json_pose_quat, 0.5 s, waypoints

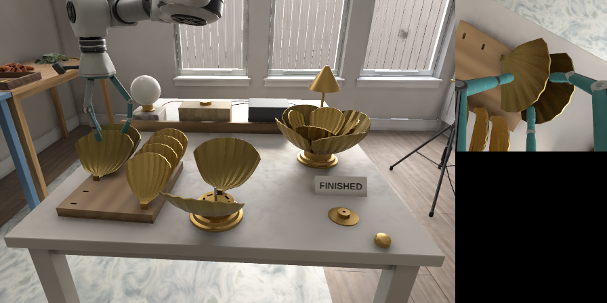R 598 -30 120, -5 1 -100, 99 -15 -5, 68, tips 0 -40 200, 35 21 200, -35 20 200. Base. Camera -160 -340 418, 90 -1 -43, -2 -100 -1
{"arm": {"position": [0.598, -0.030, 0.120], "rotation": [0.018, -0.758, -0.652, 0.014], "gripper": 0.068, "thumb": [0.000, -0.040, 0.200], "index": [0.035, 0.021, 0.200], "middle": [-0.035, 0.020, 0.200]}, "base": [0.000, 0.000, 0.000]}

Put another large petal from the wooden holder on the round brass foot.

{"arm": {"position": [0.593, -0.029, 0.102], "rotation": [0.016, -0.758, -0.652, 0.011], "index": [0.035, 0.020, 0.200]}}
